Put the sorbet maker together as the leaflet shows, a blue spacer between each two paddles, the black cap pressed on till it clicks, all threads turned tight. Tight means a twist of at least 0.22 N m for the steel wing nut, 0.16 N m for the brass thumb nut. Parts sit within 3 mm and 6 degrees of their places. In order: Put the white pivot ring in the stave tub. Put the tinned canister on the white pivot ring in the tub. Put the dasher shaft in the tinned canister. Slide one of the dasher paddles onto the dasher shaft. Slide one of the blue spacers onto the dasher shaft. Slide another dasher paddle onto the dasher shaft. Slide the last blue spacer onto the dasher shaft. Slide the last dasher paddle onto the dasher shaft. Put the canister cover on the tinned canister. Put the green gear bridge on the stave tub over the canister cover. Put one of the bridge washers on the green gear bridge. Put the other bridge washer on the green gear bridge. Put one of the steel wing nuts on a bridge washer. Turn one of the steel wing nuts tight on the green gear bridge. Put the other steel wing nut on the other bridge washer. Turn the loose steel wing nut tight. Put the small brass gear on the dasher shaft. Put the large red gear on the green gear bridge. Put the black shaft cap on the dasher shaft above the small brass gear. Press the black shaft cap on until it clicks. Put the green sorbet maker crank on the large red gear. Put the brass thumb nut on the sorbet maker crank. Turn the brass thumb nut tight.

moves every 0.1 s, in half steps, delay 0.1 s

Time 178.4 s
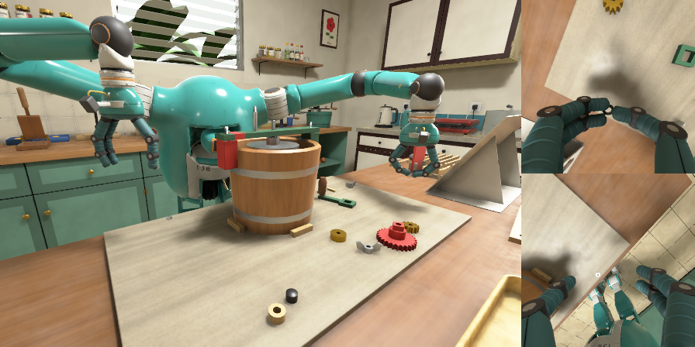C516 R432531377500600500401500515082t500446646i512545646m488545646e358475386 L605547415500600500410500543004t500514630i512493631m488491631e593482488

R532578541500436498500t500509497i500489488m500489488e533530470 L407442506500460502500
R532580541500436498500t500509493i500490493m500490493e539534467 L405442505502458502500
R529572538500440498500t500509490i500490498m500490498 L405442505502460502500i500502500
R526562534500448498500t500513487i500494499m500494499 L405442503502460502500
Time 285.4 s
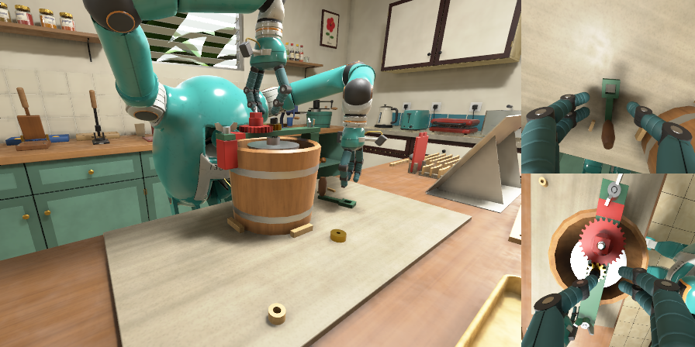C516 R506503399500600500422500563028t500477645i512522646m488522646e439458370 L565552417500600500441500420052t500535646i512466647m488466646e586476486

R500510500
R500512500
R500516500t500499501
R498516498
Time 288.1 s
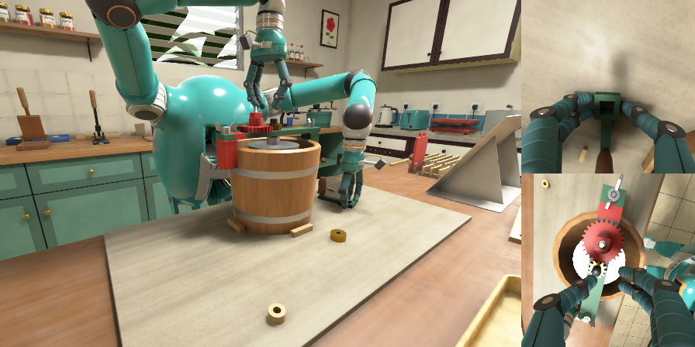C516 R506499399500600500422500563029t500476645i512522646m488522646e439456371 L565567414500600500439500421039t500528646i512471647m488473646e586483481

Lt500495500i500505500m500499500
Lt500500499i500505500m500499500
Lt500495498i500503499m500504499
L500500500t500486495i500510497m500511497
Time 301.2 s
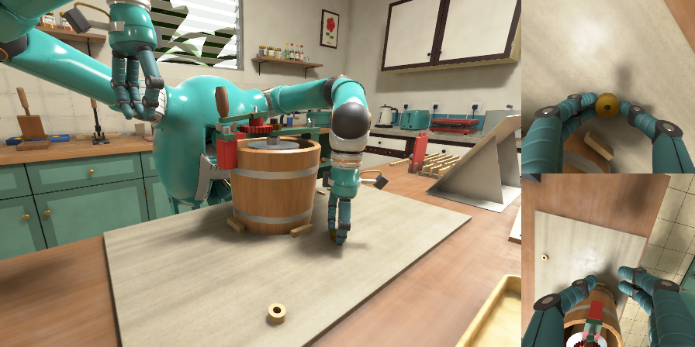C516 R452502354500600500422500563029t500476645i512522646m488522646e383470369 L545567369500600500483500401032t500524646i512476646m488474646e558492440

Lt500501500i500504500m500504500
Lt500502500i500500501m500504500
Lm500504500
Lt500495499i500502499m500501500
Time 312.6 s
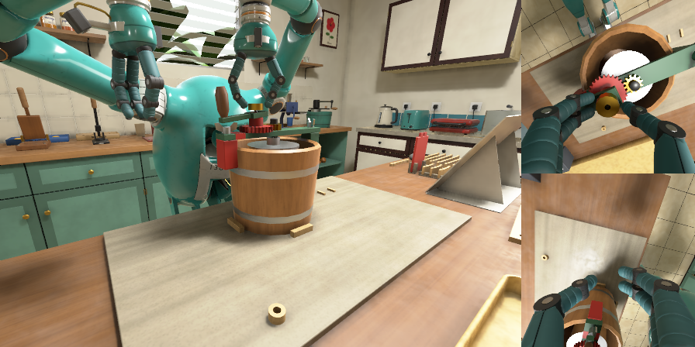C516 R452502354500600500422500563029t500476645i512522646m488522646e383470369 L499499389500600500599500516038t500528645i512473647m488473646e534438455

Lt500498500i500502500m500501500
Lt500495500i500505500m500504500
L500502500e509508496
Lt500495500i500505500m500504500e513512495
Lt500499500i500505500m500504500
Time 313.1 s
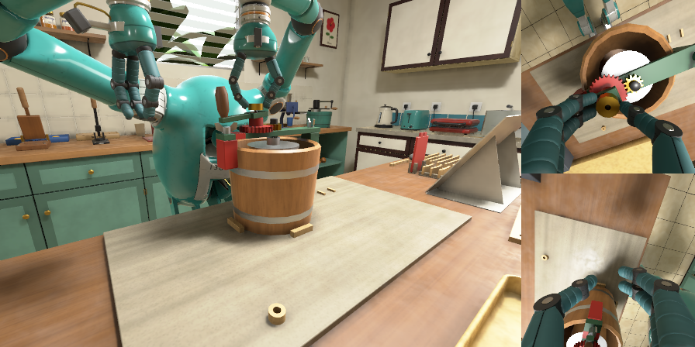C516 R452502354500600500422500563029t500476645i512522646m488522646e383470369 L499499389500600500599500516030t500524646i512477647m488477646e535439455

L500502500t500501500i500505500m500504500
Lt500501500i500500499m500504500
Li500499500m500504500
Lt500494499i500504499m500502500
Lt500488497i500509498m500506498
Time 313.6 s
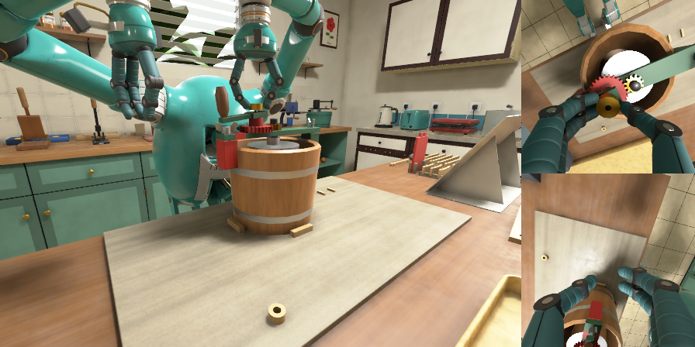C516 R452502354500600500422500563029t500476645i512522646m488522646e383470369 L499499389500600500599500515028t500525646i512479647m488480647e536440454

hold
L500500500500534500500t500489496i500510497m500508497e528532483
L500500500500580500500t500489496m500508497e545554470
L500500500500606502500t500487495i500511497m500509497
L500500500500614500500t500486495i500512496m500510497
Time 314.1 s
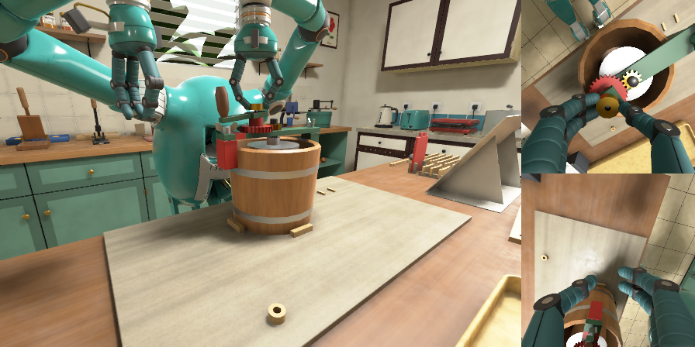C516 R452502354500600500422500563029t500476645i512522646m488522646e383470369 L499499389500600500599500488025t500522645i512480647m488481646e541446451

L500500500500614500500t500485494i500513496m500511496
L500498500500614500500t500484494i500514496m500512496
L500498502498616500500e507514493
L500498502498614500500i500514495
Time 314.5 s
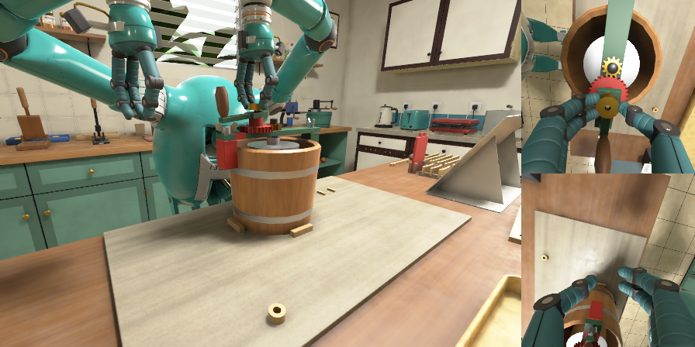C516 R452502354500600500422500563029t500476645i512522646m488522646e383470369 L500499389500600500557500418024t500522645i512480647m488481646e544452447

L500498502498614500500
L500498502500614500500
L500498502500614500500e504518491
L500498502498614500500
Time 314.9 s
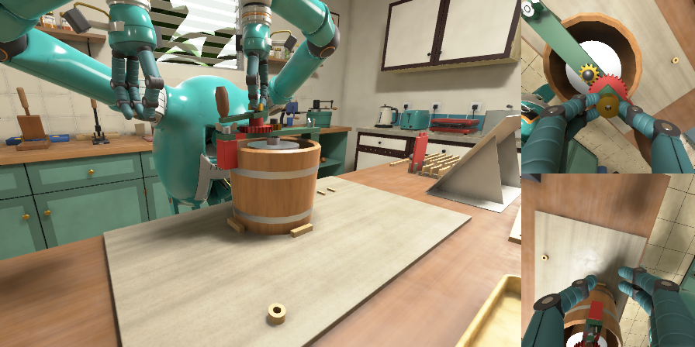C516 R452502354500600500422500563029t500476645i512522646m488522646e383470369 L499499389500600500475500403024t500522645i512481646m488482646e546457445

L500498502498614500500
L500498502500614500500
L500498502500614500500e500500500
L500498502498614500500
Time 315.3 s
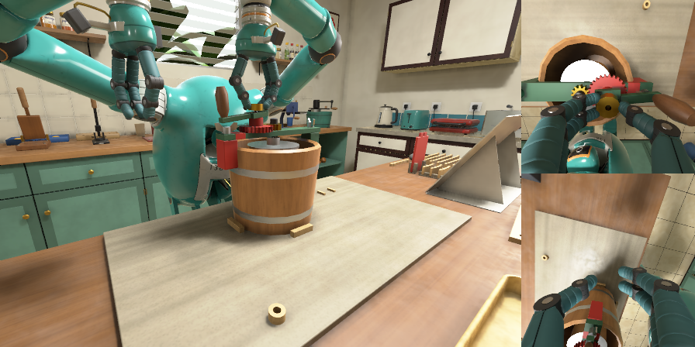C516 R452502354500600500422500563029t500476645i512522646m488522646e383470369 L499499389500600500411500455024t500522645i512481646m488482646e547461443

L500498502498616500500e502498502
L502498502500616500500e500496502
L502498502500614500500
L502498502500614500500e502506498
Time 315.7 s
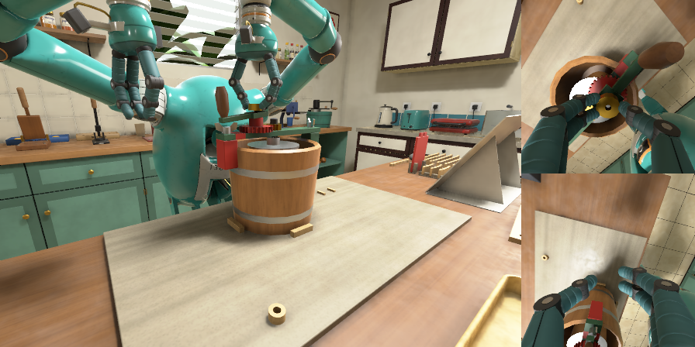C516 R452502354500600500422500563029t500476645i512522646m488522646e383470369 L499499389500600500407500538024t500522645i512481646m488482646e547460443

L502498502498614500500e499492504
L502498502498616500500
L502498502500616500500e500500500
L502498500500612500500e500496502
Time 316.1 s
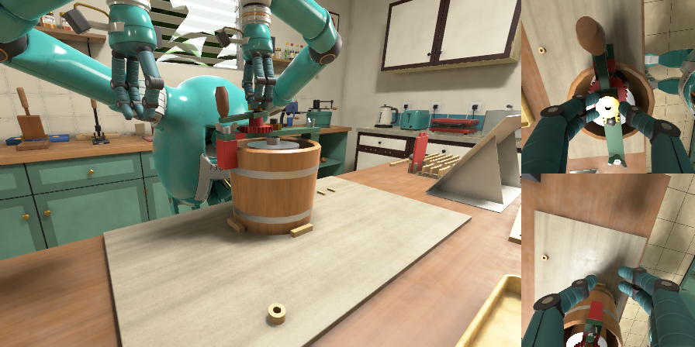C516 R452503354500600500422500563029t500476645i512522646m488522646e383470369 L499499389500600500467500595024t500522645i512481647m488482646e547461443

L502498500498580500500
L502498500500536500500
hold
hold
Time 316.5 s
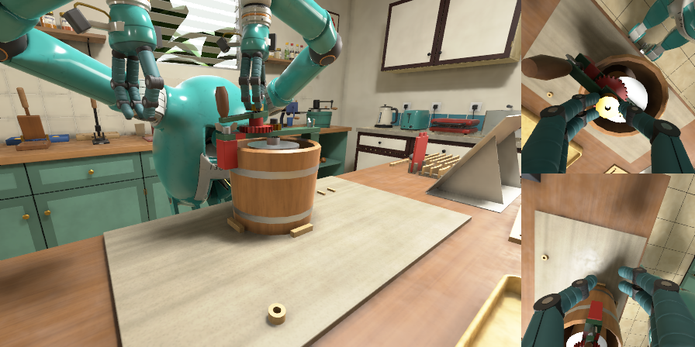C516 R452502354500600500422500563029t500476645i512522646m488522646e383470369 L499499389500600500524500597024t500522645i512481647m488482646e547461443

Lt500485495i500512496m500510497
L502496500t500493498i500506499m500504499
Lt500501500i500499500m500499500
Lt500502500i500499500m500498500
Lt500503500i500498500m500498500
L500498500500492500500t500504500i500497500m500497500
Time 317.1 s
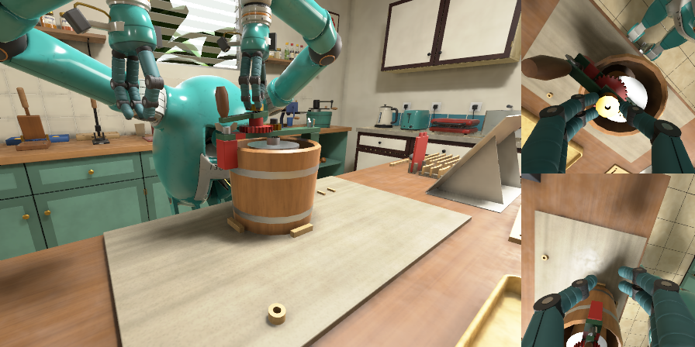C516 R452502354500600500422500563029t500476645i512522646m488522646e383470369 L499499389500600500525500597028t500524646i512478647m488480647e547461443

L500498500500450500500t500504500i500495499m500494500
L500500500500408500500e496476511
L500500502500388500500
L498500502500384500500
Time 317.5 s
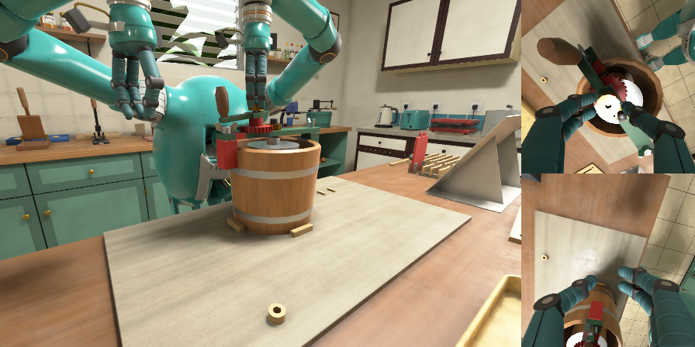C516 R452502354500600500422500563029t500476645i512522646m488522646e383470369 L500499389500600500489500599036t500528646i512474647m488475647e546459444

L500500500502382500500
L500500498502382500500e491474514
L500500500500382500500
L500500500500384500500
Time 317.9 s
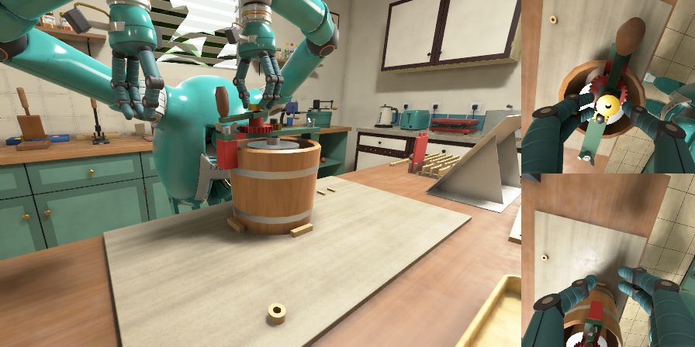C516 R452502354500600500422500563029t500476645i512522646m488522646e383470369 L499499389500600500417500556038t500528646i512473646m488473647e545454446

L500500500500384500500
L500500500500384500500e487472516
L500500500500382500500
L500500500500384500500
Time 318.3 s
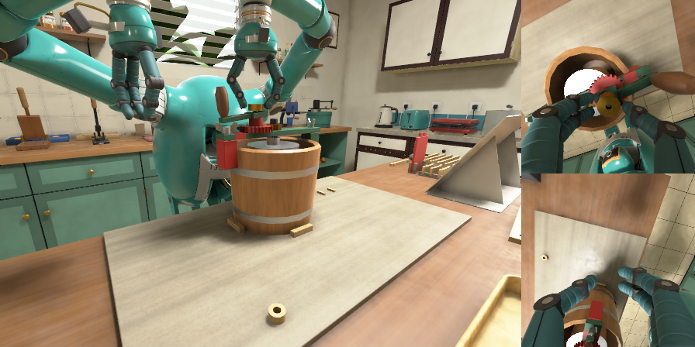C516 R452502354500600500422500563029t500476645i512522646m488522646e383470369 L500499389500600500404500473038t500528646i512473646m488473647e543448449

L500500500502384502500e481474514
L500500500502382502500
L500500500500382500500
L500500500500384498500
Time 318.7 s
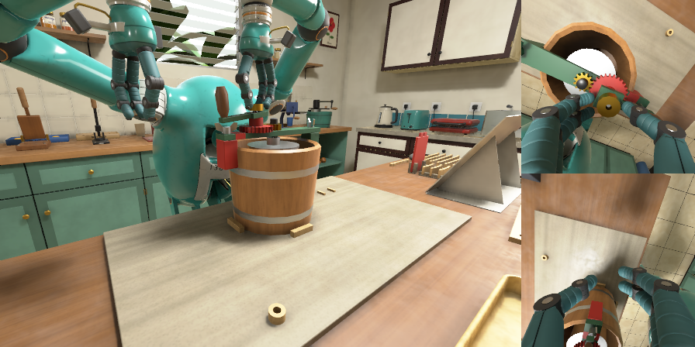C516 R452503354500600500422500563029t500476645i512522646m488522646e383470369 L500499389499600500459500409038t500528646i512473646m488473647e539443453

L500500500500386500500e473472515
L500500500500388500500e482482511
L500500500502390500500e496496501
L500500500502390500500e500500500
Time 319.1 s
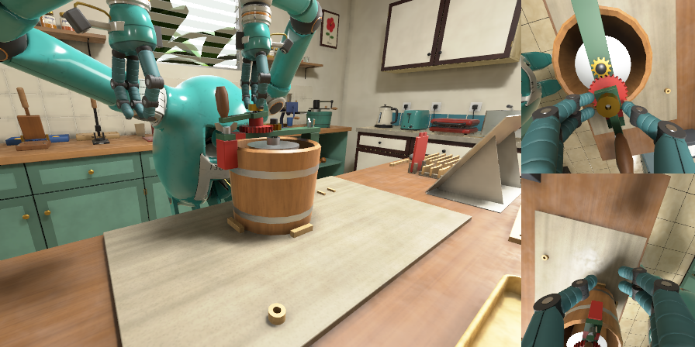C516 R452502354500600500422500563029t500476645i512522646m488522646e383470369 L499499389500600500542500409038t500528646i512473646m488473647e534438455

L500500500500390500500e500500500
L500500500500388500500e500502500
L500500500500388500500e498498502
L500500500500390500500e498498502
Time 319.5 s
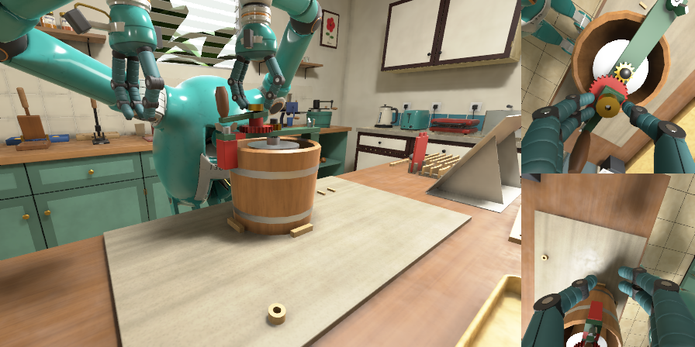C516 R452503354500600500422500563029t500476645i512522646m488522646e383470369 L499499389500600500595500470038t500528646i512473646m488473647e534438455

L500500500500418500500
L500500500500460500500
hold
hold
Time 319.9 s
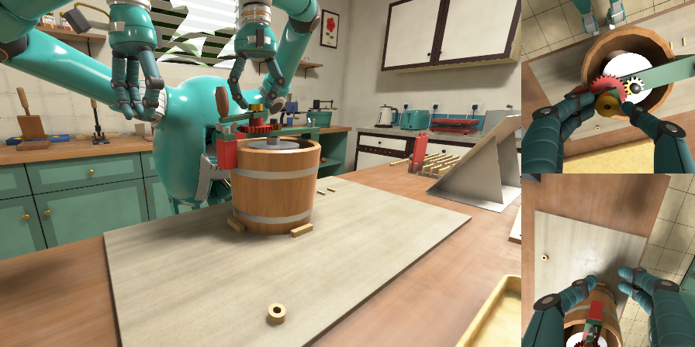C516 R452502354500600500422500563029t500476645i512522646m488522646e383470369 L499499389500600500596500527038t500528646i512473646m488473647e533437456

Lt500499500m500501500
L500502500t500495500i500504500m500505500e509506496
L500502498e512510492
L500502498t500495500i500504500m500505500e511510494
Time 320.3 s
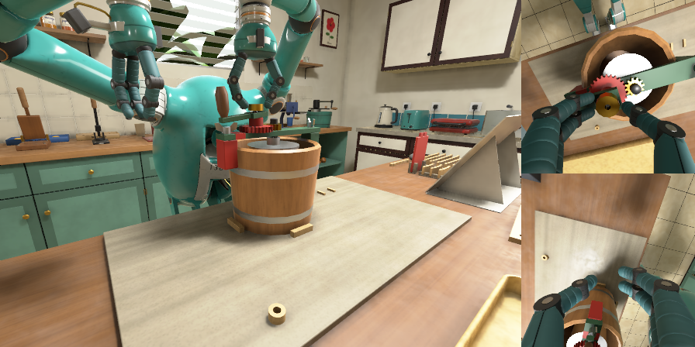C516 R452502354500600500422500563029t500476645i512522646m488522646e383470369 L499499389501600500596500527036t500527646i512474646m488475647e534438455

Lt500495500i500504500m500505500e509510496
Lt500497500i500504500m500505500
Lt500500499i500504501m500501500
Lt500498499i500499500m500502499
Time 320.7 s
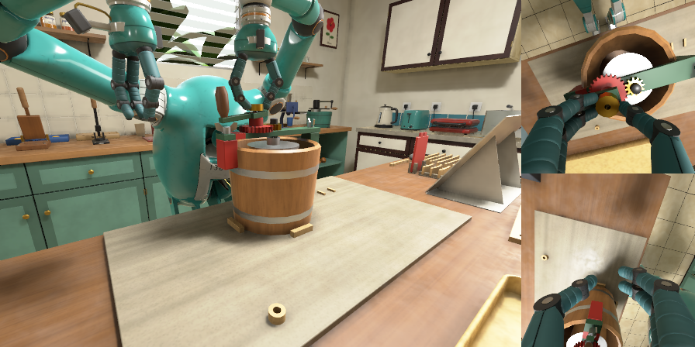C516 R452503354500600500422500563029t500476645i512522646m488522646e383470369 L500499389500600500596500527027t500523646i512478646m488479647e535440454

L500502500t500491498i500504499m500506498
Lt500484495i500508496m500511496
L500500500500508500500t500481493i500513496m500514495
L498500502500548500500i500512496m500515495e533534480
L498500502500592500500
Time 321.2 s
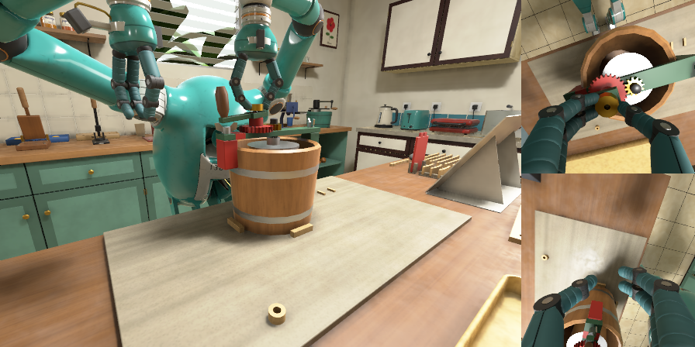C516 R452502354500600500422500563029t500476645i512522646m488522646e383470369 L500499389501600500597500525024t500521645i512480646m488480646e536440454

L500500500500614502500
L498500502500616500500
L500498502500616500500
L500498502500616500500
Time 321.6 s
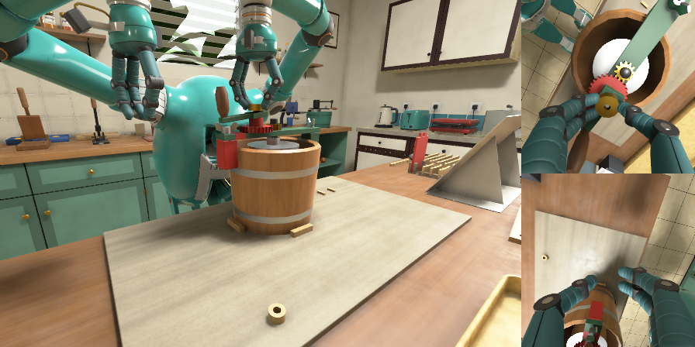C516 R452502354500600500422500563029t500476645i512522646m488522646e383470369 L499499389500600500588500452024t500521645i512480646m488480646e542448450

L500500502500618500500
L500500502498618500500e506518489
L500498502498618500500
L502498502500618500500
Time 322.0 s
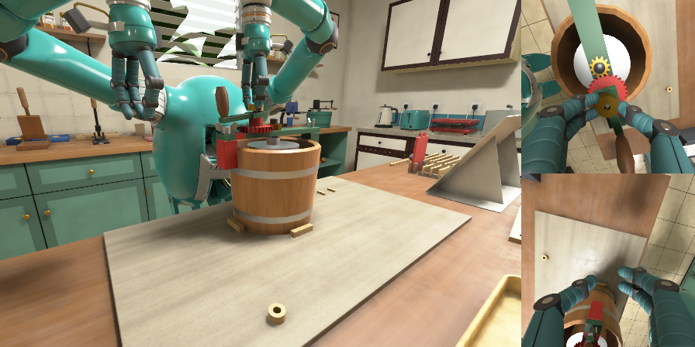C516 R452502354500600500422500563029t500476645i512522646m488522646e383470369 L499500389500600500520500402024t500521645i512480646m488480646e545454447

L502498502500616498500
L502498502498616500500
L502498500498616500500e506520491
L502498500498618500500
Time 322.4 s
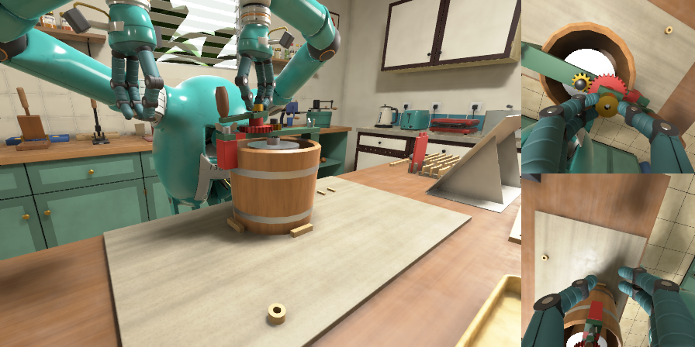C516 R452502354500600500422500563029t500476645i512522646m488522646e383470369 L499500389500600500438500422024t500521645i512480646m488480646e546459444

L502498500498618500500e503508496
L502498500500616500500e500498502
L502498500498616500500
L502498498498616500500e500496502
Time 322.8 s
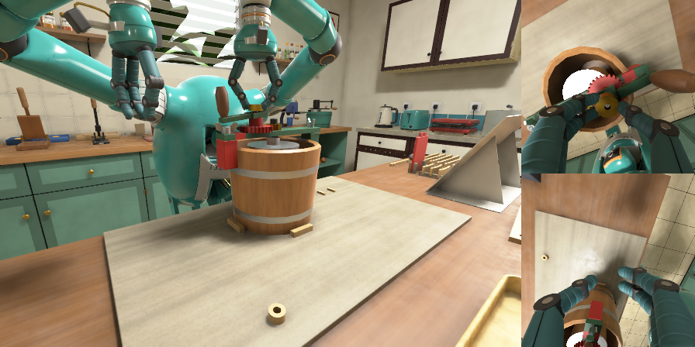C516 R452502354500600500422500563029t500476645i512522646m488522646e383470369 L499500389500600500400500497024t500521645i512480646m488480646e547461443

L502498498498618500500
L502498498498618500500e500500500
L502500498500616500500e497492504
L500498498498616500500
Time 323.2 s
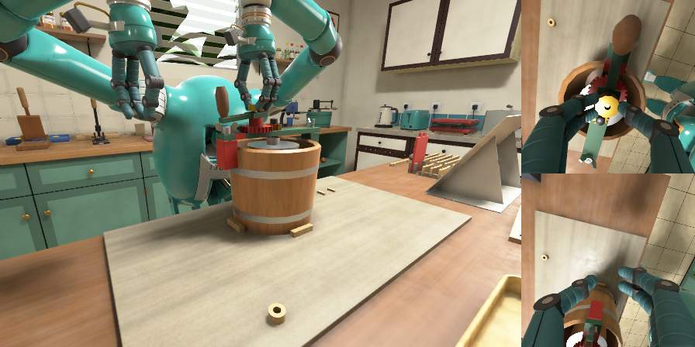C516 R452502354500600500422500563029t500476645i512522646m488522646e383470369 L499500389500600500433500575024t500521645i512481646m488481646e547461443

L500498498498616500500e501510494
L500498498498610500500
L500498498500568500500
L500498498500524500500
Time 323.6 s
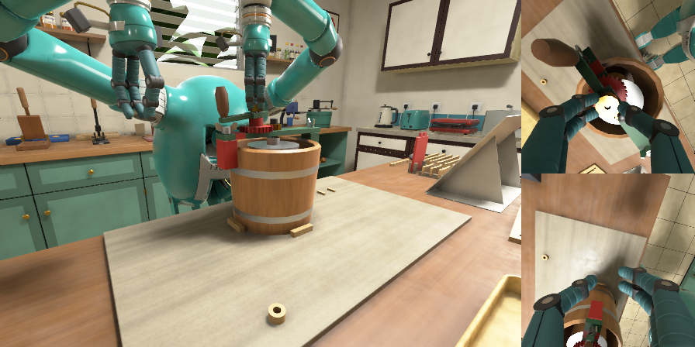C516 R452502354500600500422500563029t500476645i512522646m488522646e383470369 L500500389500600500512500599024t500521645i512480646m488481646e547463442

L498498498500504500500
hold
Lt500487495i500509497m500510497
Lt500495499i500503499m500503499
L500496500t500501500i500499500m500499500
L500496500t500502500i500498500m500498500
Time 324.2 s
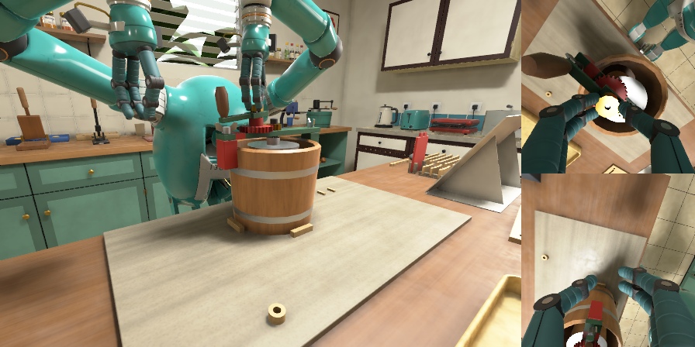C516 R452502354500600500422500563029t500476645i512522646m488522646e383470369 L499500389500600500523500597025t500522646i512480646m488480647e547464442

Lt500503500i500497500m500497500
L500498500t500503500i500496500m500496500
L500498500500492500500t500504499i500495500m500495500
L498500500500456500500e496476511
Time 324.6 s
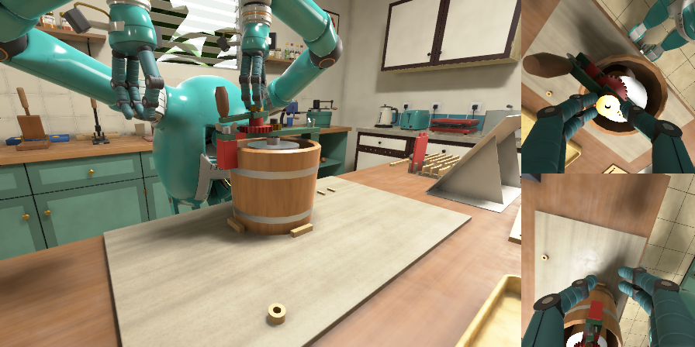C516 R452502354500600500422500563029t500476645i512522646m488522646e383470369 L500499389500600500522500597031t500525646i512477646m488477647e547463442

L500500500500414500500t500502500e494458521
L500498502500394500500
L500500500502390500500
L500502498502390500500e493478513
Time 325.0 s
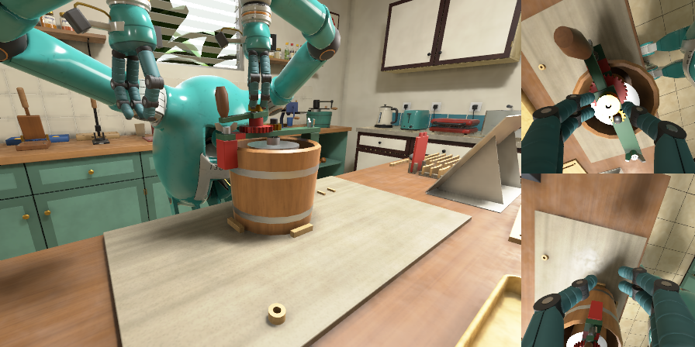C516 R452502354500600500422500563029t500476645i512522646m488522646e383470369 L499499389500600500470500595038t500528646i512473646m488473647e546457445

L500500500500390500500
L500498502500390500500
L500500500500390500500
L500500498500390500500
